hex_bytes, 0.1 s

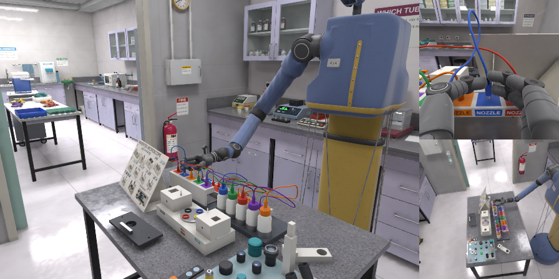R -136 540 1399, -78 5 -63, -63 5 78, 2, tips 0 -15 158, 15 5 160, -15 14 162. Base. Camera 690, 0 27 96, 100 1 0

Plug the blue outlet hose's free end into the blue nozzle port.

7F17FE806800800800FFF800800800800800800800800800800800800
